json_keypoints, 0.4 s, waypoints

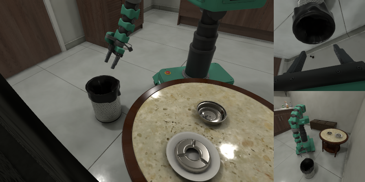R 614 28 432, 53 23 -82, -40 92 0, 80. Camera 576 913 976, -10 -74 -67, -99 16 -3
{"arm": {"points": [550.2, -0.1, 530.2, 633.6, -18.1, 432.0, 593.5, 73.7, 432.2]}}

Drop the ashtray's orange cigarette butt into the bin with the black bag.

{"arm": {"points": [541.7, -4.9, 552.4, 625.0, -21.8, 454.0, 583.8, 69.5, 454.4]}}
